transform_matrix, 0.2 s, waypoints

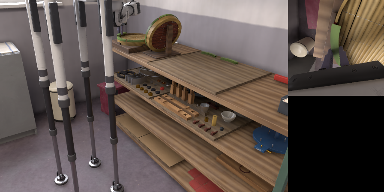R 645 552 920, 0 1 -100, 45 -89 -1, 19. Base. Camera -510 -1262 1365, 55 71 -44, 79 -61 2
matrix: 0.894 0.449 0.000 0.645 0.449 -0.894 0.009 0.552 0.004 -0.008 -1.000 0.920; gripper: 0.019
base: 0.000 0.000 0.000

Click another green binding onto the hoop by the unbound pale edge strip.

matrix: 0.894 0.448 0.000 0.646 0.448 -0.894 0.008 0.550 0.004 -0.007 -1.000 0.919; gripper: 0.010
